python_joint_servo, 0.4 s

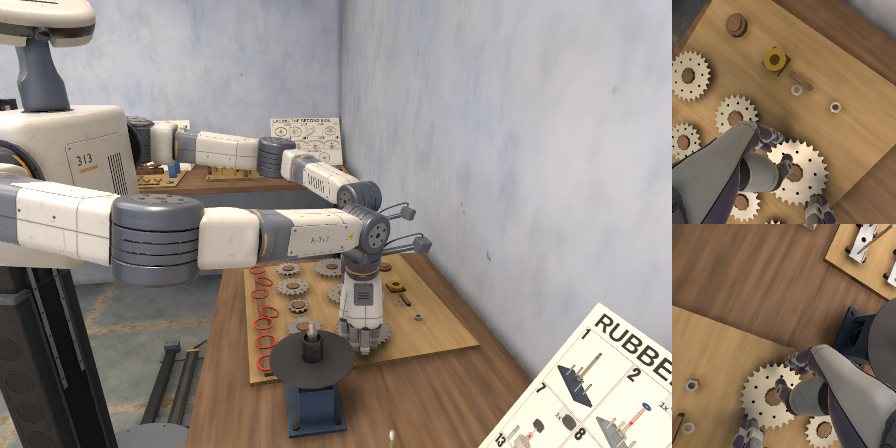R joints 87 17 -101 63 96 -73 134, 650 -35 66, 0 68 -73, 4 -73 -68, 31, tips 23 57 117, 21 102 125, 4 104 125, -12 104 121, -28 102 103. L joints 81 16 -90 65 85 -79 144, 647 17 66, 8 -67 -74, 5 -74 68, 30, tips 24 -58 116, 21 -102 125, 4 -104 125, -13 -104 122, -28 -102 103. Torso joints 684. Base. Camera 640 -706 526, -8 93 -36, 100 9 0
right.servo_j([1.524, 0.290, -1.768, 1.099, 1.684, -1.275, 2.330])
right.gripper.move(0.031)
right.move_thumb(0.023, 0.057, 0.117)
right.move_index(0.021, 0.102, 0.125)
right.move_middle(0.004, 0.104, 0.125)
right.move_ring(-0.012, 0.104, 0.121)
right.move_little(-0.028, 0.102, 0.103)
left.servo_j([1.417, 0.274, -1.568, 1.129, 1.487, -1.379, 2.516])
left.gripper.move(0.030)
left.move_thumb(0.024, -0.058, 0.116)
left.move_index(0.021, -0.102, 0.125)
left.move_middle(0.004, -0.104, 0.125)
left.move_ring(-0.013, -0.104, 0.122)
left.move_little(-0.028, -0.102, 0.103)
torso.move(0.684)
base.move(0.000, 0.000, 0.000)

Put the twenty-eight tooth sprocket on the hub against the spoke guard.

right.servo_j([1.526, 0.273, -1.762, 1.089, 1.685, -1.281, 2.337])
right.gripper.move(0.030)
right.move_index(0.021, 0.103, 0.125)
right.move_middle(0.004, 0.102, 0.125)
left.servo_j([1.418, 0.254, -1.564, 1.114, 1.488, -1.383, 2.520])
left.move_thumb(0.024, -0.057, 0.116)
left.move_index(0.021, -0.103, 0.126)
left.move_middle(0.004, -0.103, 0.126)
